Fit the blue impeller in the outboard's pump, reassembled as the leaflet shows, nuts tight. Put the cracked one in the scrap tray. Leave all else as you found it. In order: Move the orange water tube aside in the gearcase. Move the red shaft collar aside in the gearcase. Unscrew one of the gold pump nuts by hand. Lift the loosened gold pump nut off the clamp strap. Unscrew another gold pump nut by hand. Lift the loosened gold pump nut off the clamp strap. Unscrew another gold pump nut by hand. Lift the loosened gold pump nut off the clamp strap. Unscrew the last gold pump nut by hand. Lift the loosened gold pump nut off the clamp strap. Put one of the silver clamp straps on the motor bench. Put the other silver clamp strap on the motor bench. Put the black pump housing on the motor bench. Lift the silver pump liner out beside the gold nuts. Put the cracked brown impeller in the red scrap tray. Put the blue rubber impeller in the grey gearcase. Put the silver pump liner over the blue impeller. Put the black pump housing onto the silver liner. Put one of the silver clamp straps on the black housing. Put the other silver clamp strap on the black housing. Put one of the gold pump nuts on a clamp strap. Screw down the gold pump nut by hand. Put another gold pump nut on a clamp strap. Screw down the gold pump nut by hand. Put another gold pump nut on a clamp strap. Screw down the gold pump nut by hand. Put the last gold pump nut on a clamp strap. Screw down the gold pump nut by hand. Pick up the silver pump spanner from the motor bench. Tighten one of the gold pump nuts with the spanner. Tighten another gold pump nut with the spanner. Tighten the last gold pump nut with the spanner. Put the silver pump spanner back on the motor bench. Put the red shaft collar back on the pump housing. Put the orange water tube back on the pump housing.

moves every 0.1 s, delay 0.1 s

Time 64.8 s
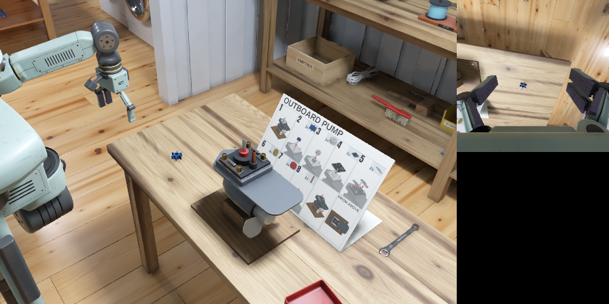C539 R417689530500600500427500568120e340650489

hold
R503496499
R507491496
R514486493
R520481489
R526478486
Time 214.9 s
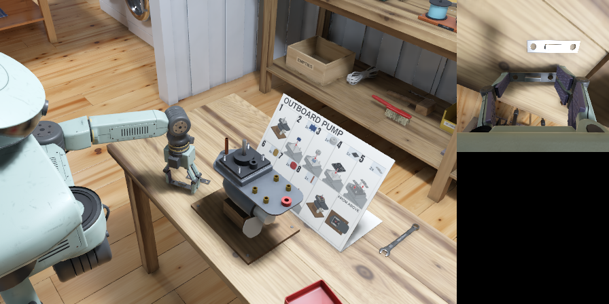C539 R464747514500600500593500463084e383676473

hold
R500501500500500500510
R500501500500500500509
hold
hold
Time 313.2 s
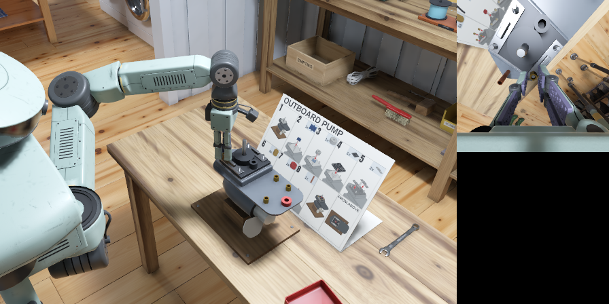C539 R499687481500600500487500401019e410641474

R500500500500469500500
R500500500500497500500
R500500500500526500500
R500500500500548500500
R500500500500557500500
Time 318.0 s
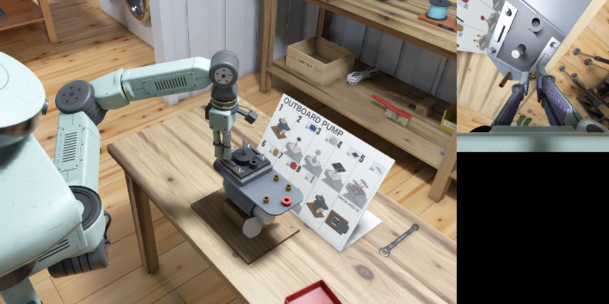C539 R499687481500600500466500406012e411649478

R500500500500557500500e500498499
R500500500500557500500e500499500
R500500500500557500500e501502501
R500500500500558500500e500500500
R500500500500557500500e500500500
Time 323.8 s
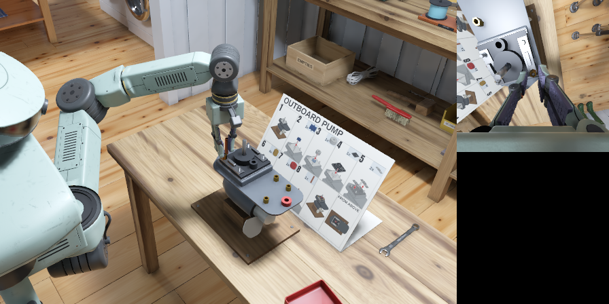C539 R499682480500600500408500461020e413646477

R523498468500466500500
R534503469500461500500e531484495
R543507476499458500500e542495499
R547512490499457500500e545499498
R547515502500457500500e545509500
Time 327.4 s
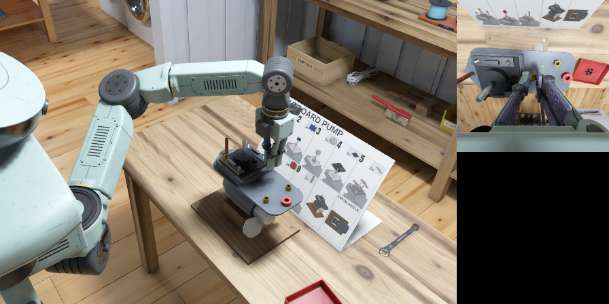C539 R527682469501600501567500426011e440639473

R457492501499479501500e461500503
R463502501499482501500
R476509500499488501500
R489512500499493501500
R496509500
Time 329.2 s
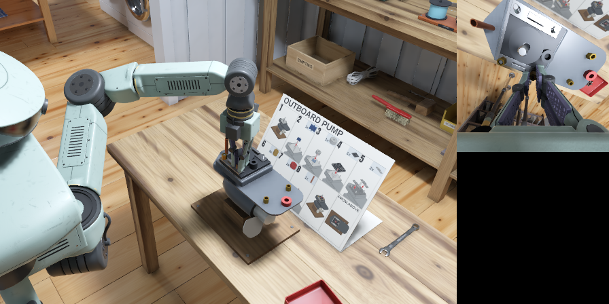C539 R508685469500600500588500453011e419640475

hold
hold
R500500500500503500500
R500500500501509500500
R500501500500529500500
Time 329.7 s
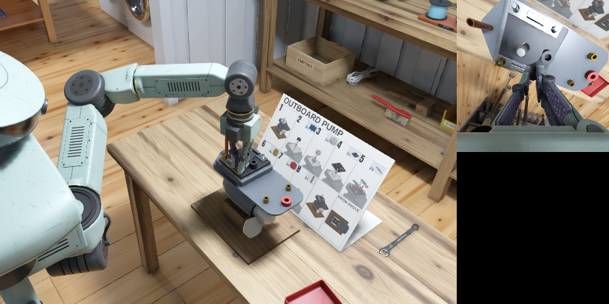C539 R508687469500600500587500451011e419640475

R500501500500548500500
R500501500500557500500
R500501500500559500500
R500501500500559500500e503508503
R500501500500560500500e502504501
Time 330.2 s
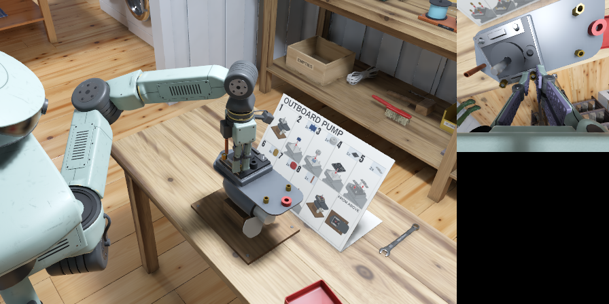C539 R508687469500600500523500403011e421649479

R500501500500559500500e500498499
R500501500500559500500e501502501
R500501500500559500500e500499500
R500501500500559500500e501501500
R500501500500558500500e500498499
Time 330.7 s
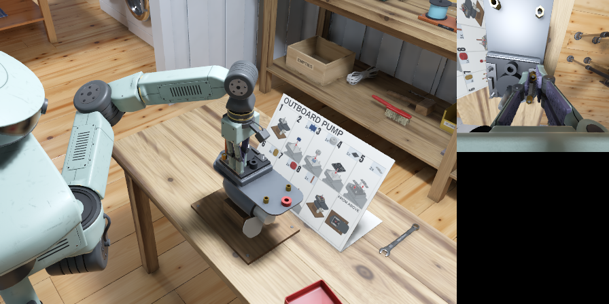C539 R508687469500600500422500437011e422649479

R500501500500559500500e501502501
R500501500500559500500e499497499
R500501500500554500510
R500500500500532500507
R500499501500503500500
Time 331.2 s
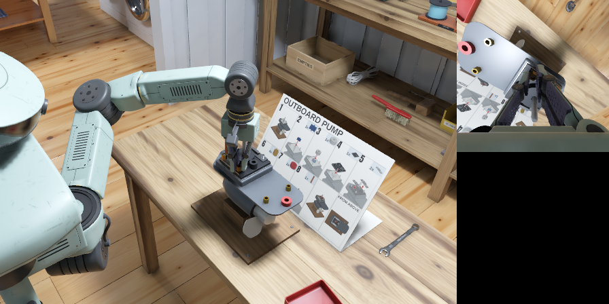C539 R508687469500600500408500539013e422649479

R500499501500473500500
R500499500500452500500e494480493
R500500500500442500500
R500500500500441500500
R500500500500441500500e498491496
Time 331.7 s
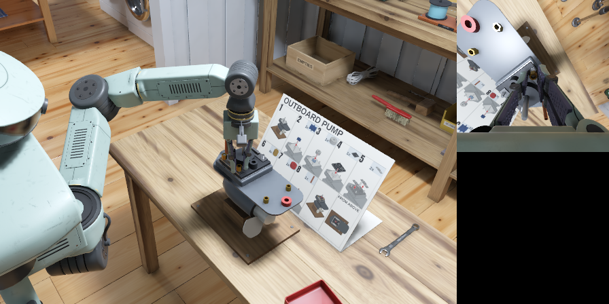C539 R508687469500600500401500488018e420643477

R500499500500442500500e500498499
R500500500500442500500e500501500
R500500500500441500500e499498499
R500500500500441500500e499499499
R500500500500440500500e500501500
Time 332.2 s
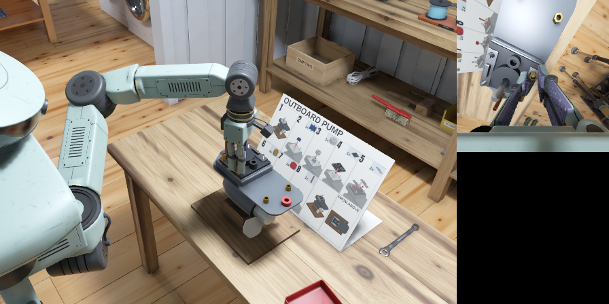C539 R508687469500600500466500406018e420640475

R500500500500441500500e499499500
R500499500500442500500e500502501
R499500500500442500500e500500500
R500501500500447500490e500503501
R500500500500469500500
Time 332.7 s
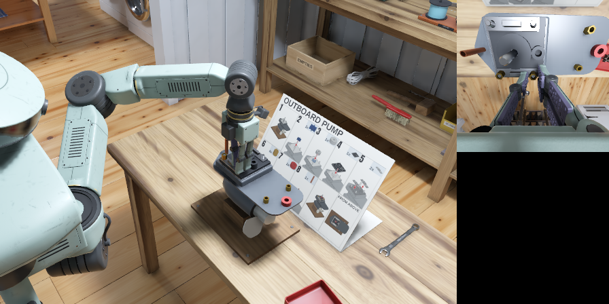C539 R508686469500600500570500428018e419641475

R500500499500496500500
R500499500500526500500
R500499500500548500500
R500499500500557500495e507522509
R500499500500560500500e505514506
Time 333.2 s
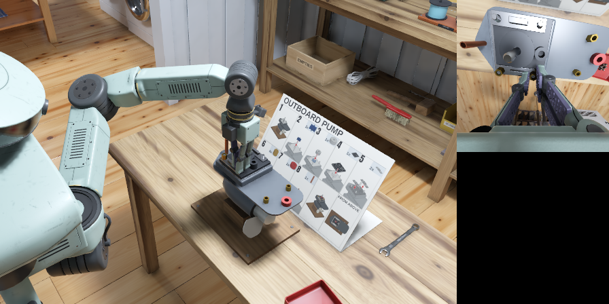C539 R508687469500600500563500422012e420645477

R500499500500558500500e502505502
R500500500500559500500e500500500
R500500500500559500500e500501500
R500500500500558500500e499500500
R500500500500560500504e500500500
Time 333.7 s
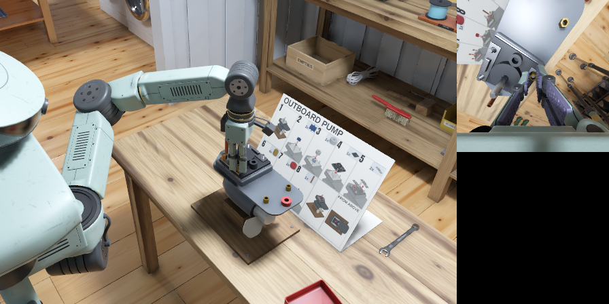C539 R508687469500600500458500409012e422649479

R500500500500558500500e499497499
R500500500500559500500e500500500
R500500500500558500500e500500500
R500500500500559500500e500500500
R500500501500555500500e500500500
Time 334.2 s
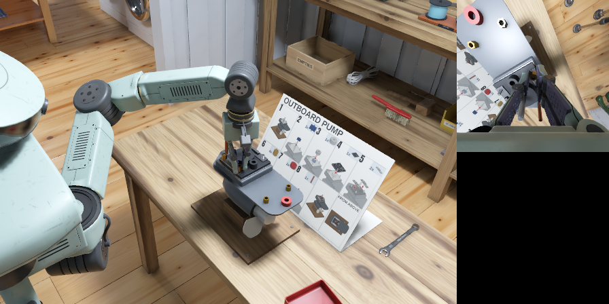C539 R508687469500600500400500498012e422649479

R500500501500535500500
R500499501500512500500
hold
hold
R500499501501496500510
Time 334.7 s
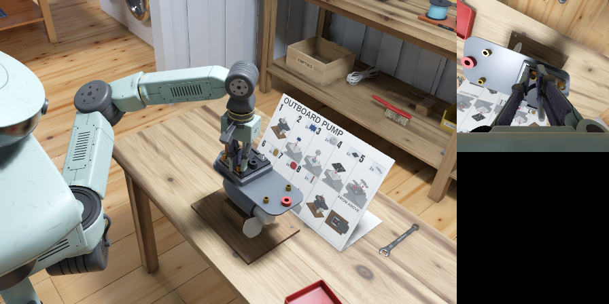C539 R508687469500600500413500549012e422649479

R500499501501490500507
R500500501500471500500
R500500500500451500500
R500500500500443500500e493476490
R500500500500442500500e494480491
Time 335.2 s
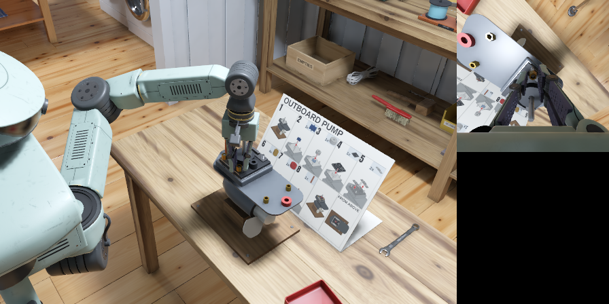C539 R508687469500600500400500509019e421645477

R499499500500442500500e497494497
R500499500500440500500e499502501
R500500500500441500500e499500500
R500500500500442500500e500502501
R500500500500441500500e499500500
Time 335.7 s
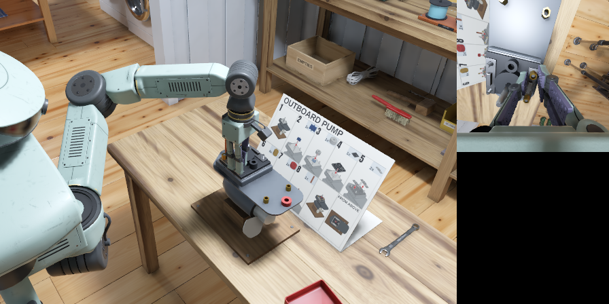C539 R508686469500600500438500421019e420640475

R500500500500441500500e500502501
R500500500500443500500e499497499
R500500500500441500500e499498499
R500500500501441500500e500501500
R500500500500447500489e500502501
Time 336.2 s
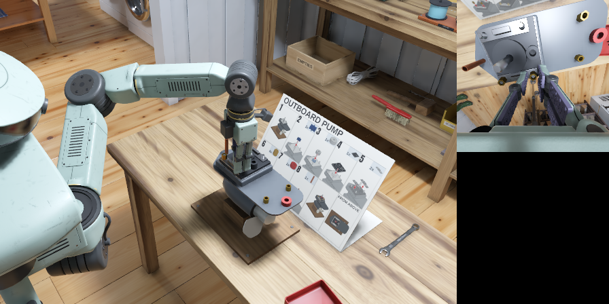C539 R508686469500600500543500410019e419640475

R500500500500469500500
R500500500500497500500
R500500500500526500500
R500500500500548500500
R500500500500558500500
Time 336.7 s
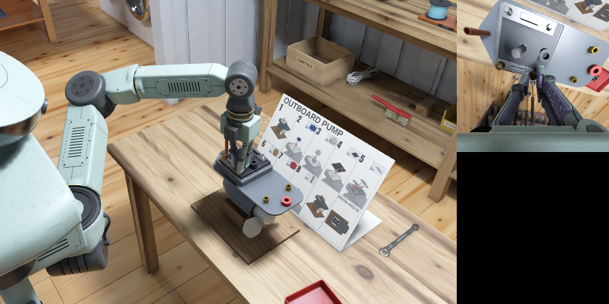C539 R508686469500600500577500436012e420642476

R500500500500558500495
R500500500500559500500e503509503
R500500500500558500504
R500500500500559500500e500500500
R500500500500559500500e500499500
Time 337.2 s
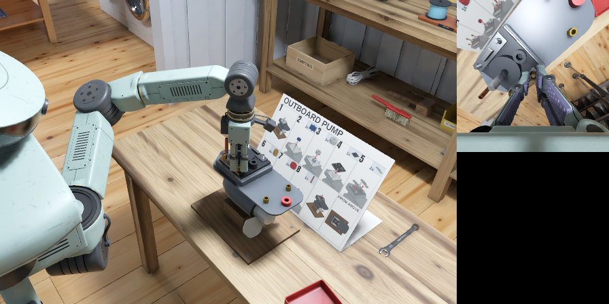C539 R508687469500600500479500402012e422650479

R500500500500558500500e499497499
R500500500500560500500e501501500
R500500500500558500500e500498499
R500500500500559500500e501500500
R499500500500558500500e500497499
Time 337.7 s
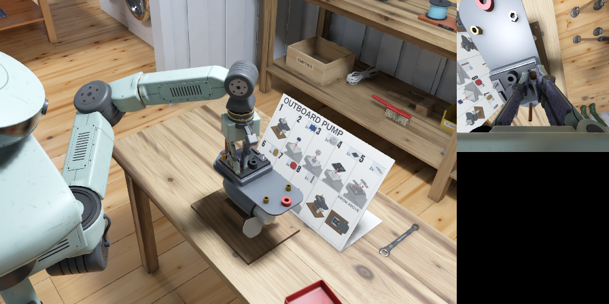C539 R509687469500600500403500476012e422649479

R500500501500554500510
R500500501500531500507
R500500500500503500500
R499500500500474501500e497488496
R500500500500452501500
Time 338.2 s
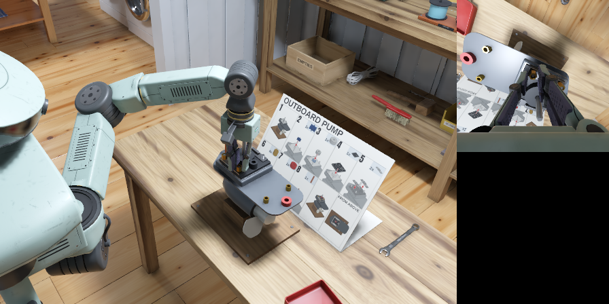C539 R509687469500600500411501545019e422650479

R500500500501443500500
R500500500501441500500
R500499500500442500500e496488495
R500499501500442499500e497494497
R500500500500442499500e499501500
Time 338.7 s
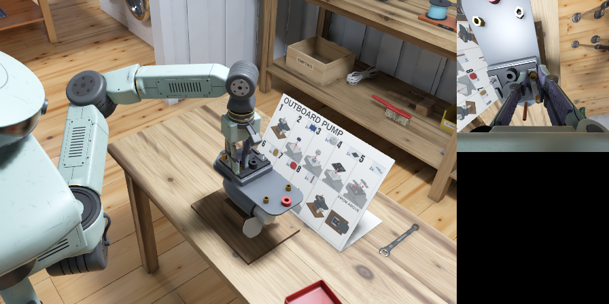C539 R508687469499600500411500455019e420641475

R499500500500441500500e500501500
R500500500500442500500e500501501
R500500500500442500500e500502501
R500500499500441500500e500500500
R500500500500440500500e500502501
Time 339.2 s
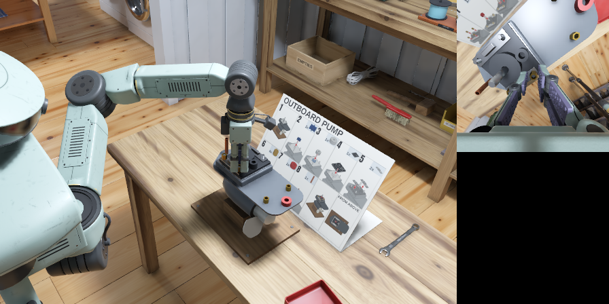C539 R508686469500600500510500401019e420641475

R500500500500441500500e499497499
R500500500500445500500e500501500
R500500500500466500500e501505502
hold
R500500500
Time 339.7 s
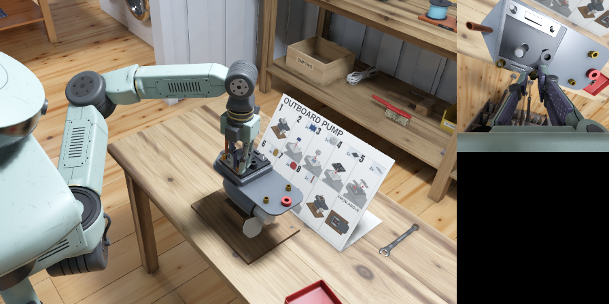C539 R508687469500600500587500452019e420641476

R500500499500500500500
R500500500
R500500500500501500489
R500500500500503500500
R500500500500509500500
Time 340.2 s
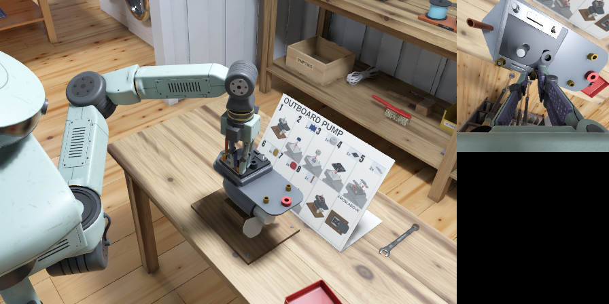C539 R508687469500600500588500453018e420642476

R500500500500529500500
R500500500500548500500
R500500500500557500495
R500500500500558500504e504513505
R500500500500559500500e502506502
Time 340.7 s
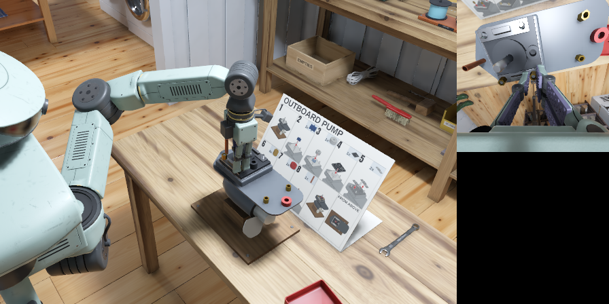C539 R508687469500600500533500406012e421648478

R500500500500559500500e500500500
R500500500499558500500e500500500
R500500500499559500500e499499500
R500500500500559500500e500500500
R500500500500558500500e500498499
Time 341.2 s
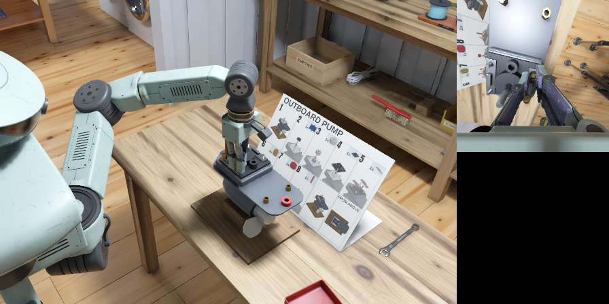C539 R509687469500600500438500422012e422649479

R499500500500559500500e500500500
R499500500500559500500e500499500
R499500500500559500500e501501500
R499500500501553500510e501501500
R499500500501531500507
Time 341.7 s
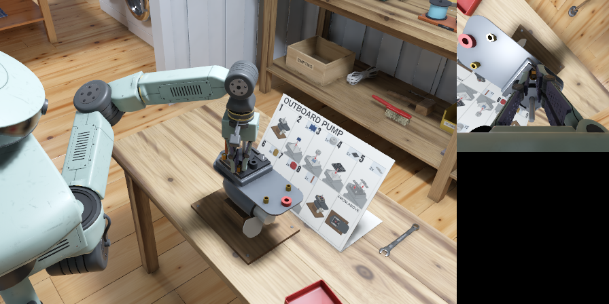C539 R509687469500600500405500530012e422649479

R500500500500503500500
R500500500500473500500e497488496
R500500500500452500500
R500500500500443500500
R500500501500442500500
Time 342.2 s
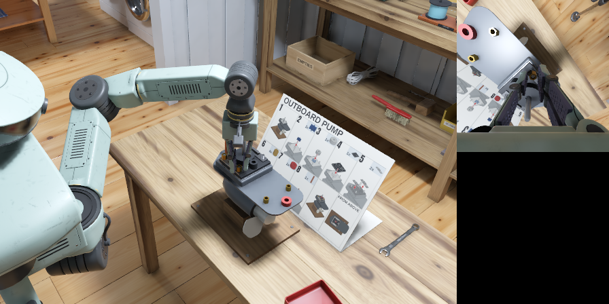C539 R508687469500600500400500509019e420645477

R500500500500442500500e498492496
R500499500500441500500e500501500
R500500500499441500500e499500500
R500500500500441500500e500502501
R500500500500442500500e499498499
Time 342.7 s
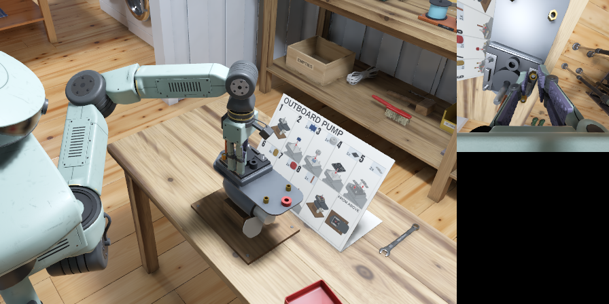C539 R508687469500600500457500410019e420640475

R500500500500441500500e499500500
R499499500500442500500e499499499
R500500500500442500500e500501500
R500500500500441500500e500501501
R500500500500447500489e500502501
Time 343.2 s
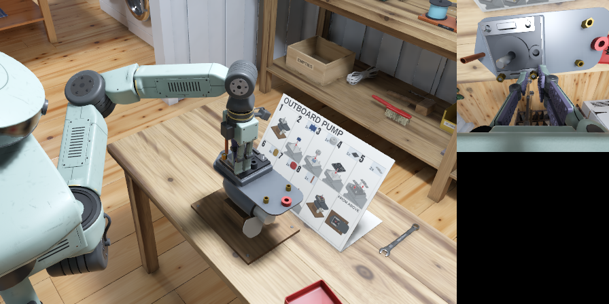C539 R508687469500600500562500421019e419640475

R500500500500469500500
R500500500500496500500
R500500500500526500500
R500500500500548500500
R500500500500558500495
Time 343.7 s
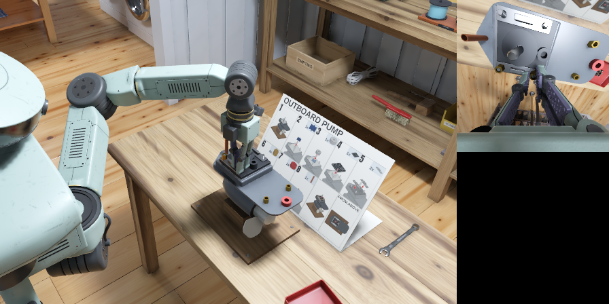C539 R508687469500600500570500428012e420643476

R500500500500558500504
R500500500500559500500e502507503
R500500500500559500500e500502501
R500500500500558500500e499498499
R500500500500559500500e500500500
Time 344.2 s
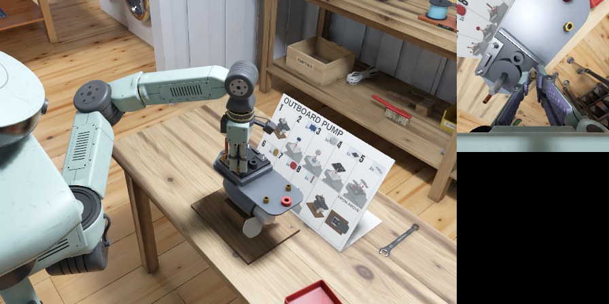C539 R508687469500600500467500406012e422649479

R500500500500558500500e500499500
R500500500500557500500e500500500
R500500500500559500500e500498499
R500500500500559500500e500500500
R499500500500560500500e500499500
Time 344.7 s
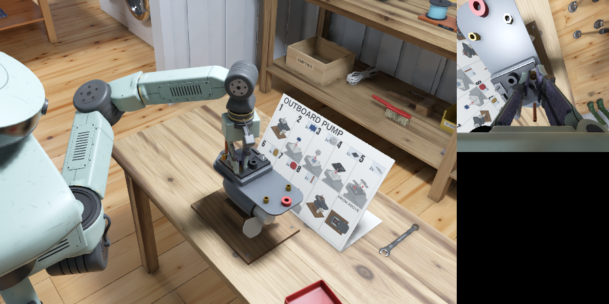C539 R509687469500600500401500487012e422649479

R499500500500554500500
R499500500500534500500
R500500500500512500500
hold
hold
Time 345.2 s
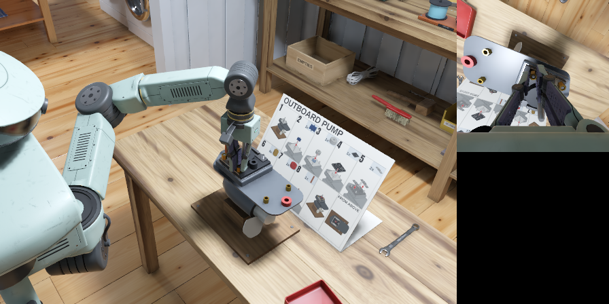C539 R509687469500600500413501549012e422651480

R499500501500497501510
R499500501500491501507
R500500500501471500500
R500500500501452500500e494481493
R500500500500444500500
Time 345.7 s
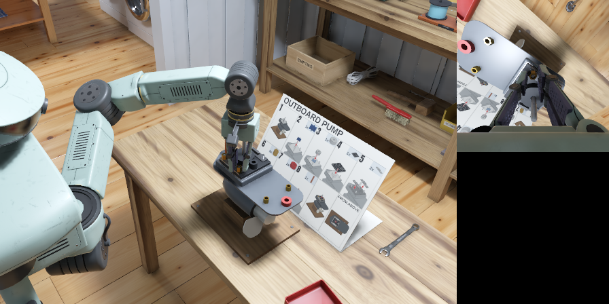C539 R508687469500600500402500519019e422649479

R500500500500443500500
R500500500500442500500e496489495
R500500500500441499500e497494497
R500499500500441499500e499501500
R500499500500441500500
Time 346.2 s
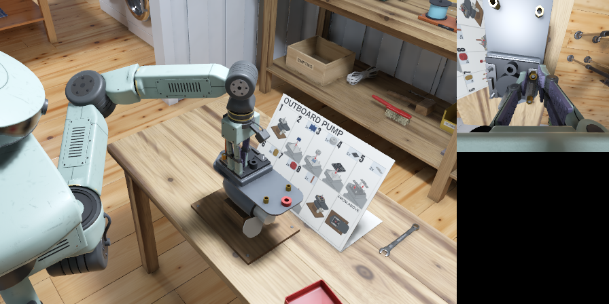C539 R508687469500600500430500429019e420641475

R500500500500441500500e500500500
R500500500500441500500e500502501
R500500500500441500500e500502501
R500500500500441500500e500502501
R500500500500442500500e499500500
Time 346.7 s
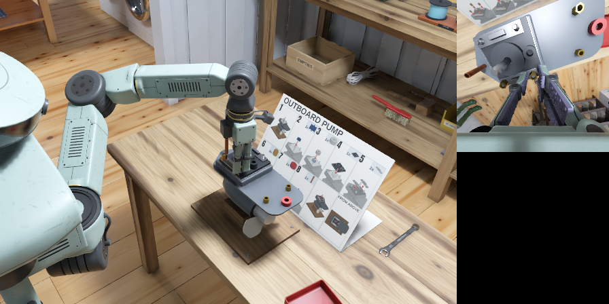C539 R508686469500600500543500410019e419640475

R500500500500446500481e500504502
R500500500500468500500e501506503
R500500500500497500500
R500500500500527500500
R500500500500549500500
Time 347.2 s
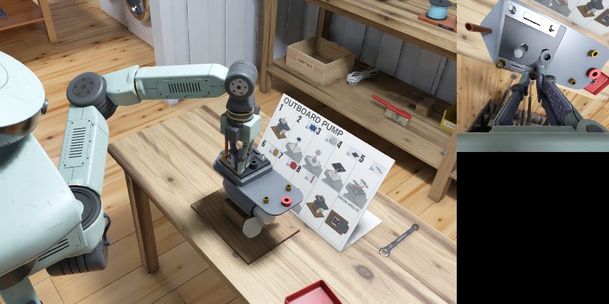C539 R508687469500600500585500448013e420642476

R500500500500557500500
R500500500500558500500e503510504
R500500500500559500500e502506502
R500500500500559500500e500500500
R500500500500559500500e500503501
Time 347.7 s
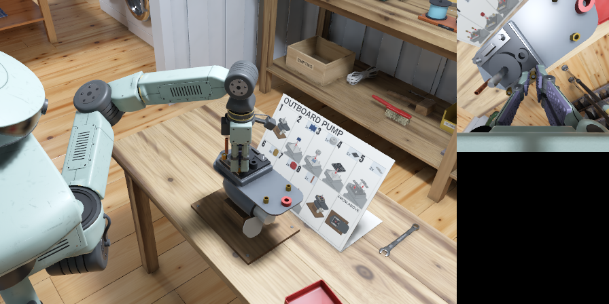C539 R508687469500600500489500401012e422649479

R500500500500559500500e499498499
R500500500500559500500e501500500
R499500500500558501500e500497499
R499500500500559501500e501500500
R499500500500558500500e500498499
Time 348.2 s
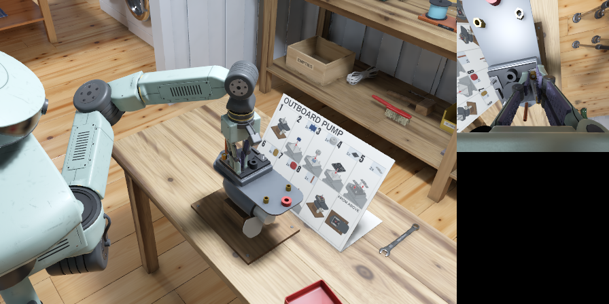C539 R509687469500600500406500466012e422649479

R499500500500558500500e500502501
R499500500500554500510e499497499
R500500501500532500507e498492497
R500500500500503500500
R500500500500474500500
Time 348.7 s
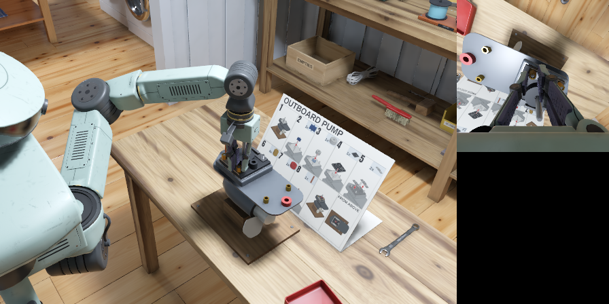C539 R508687469500600500411500545019e421648478

R500500500500452500500
R500500500500443500500
R500500500500441500500e498491496
R500500500500441500500e500499500
R500500500499441500500e500500500
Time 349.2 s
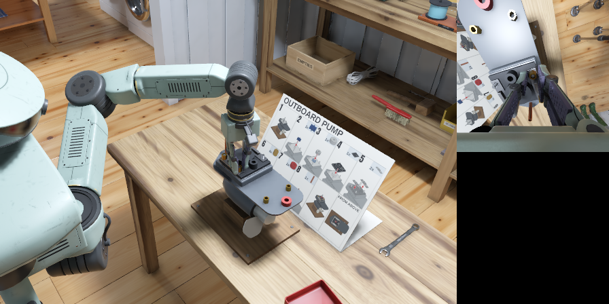C539 R508687469500600500411500455019e420641475

R500500500500442500500e499498499
R500499500500442500500e499498499
R500499500500441500500e500502501
R500500500500442500500e500500500
R500500500500441500500e500502501
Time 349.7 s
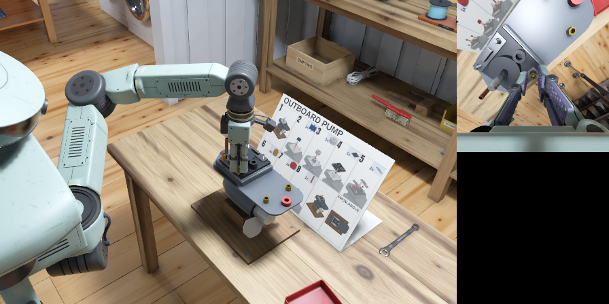C539 R508687469500600500500500400019e419641475

R499500500500442500500e500500500
R500500500500442500500e500501500
R500500500500446500500
R500500500500466500500
R500500500500488500500
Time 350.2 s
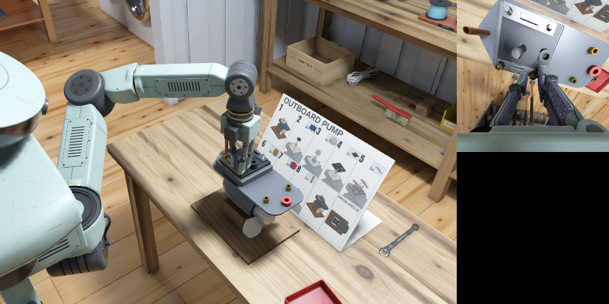C539 R508687469500600500586500449019e419640475

R500500500500498500500
hold
R500500500500501500481
R500500500500503500500
R500500500500509500500
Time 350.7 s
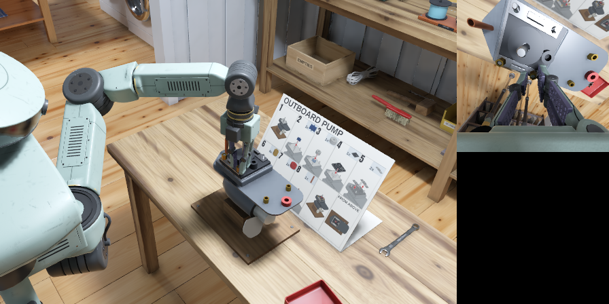C539 R508686469500600500588500453019e419638474

R500500500500529500500
R500500500500549500500
R500500500500557500500
R500500500500558500500
R500500500500558500500e504515506
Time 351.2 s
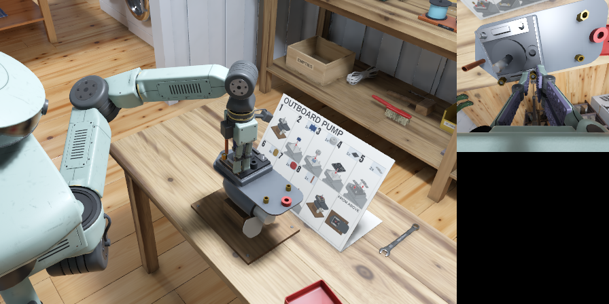C539 R508687469500600500532500405012e421645477

R500500500500558500500e502505502
R500500500500559500500e500502501
R500500500500560500500e500500500
R500500500500498500500e500500500
hold
